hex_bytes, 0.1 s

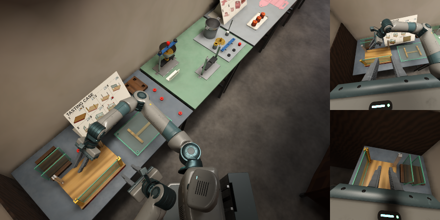R -389 1233 315, -45 72 -53, -77 -1 64, 28. L -93 983 236, -52 71 48, 68 0 74, 45. Base. Camera 1437, 5 87 48, 100 -6 0

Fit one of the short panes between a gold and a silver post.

83A9178498028217E6C89800800800800800800A6A800800800
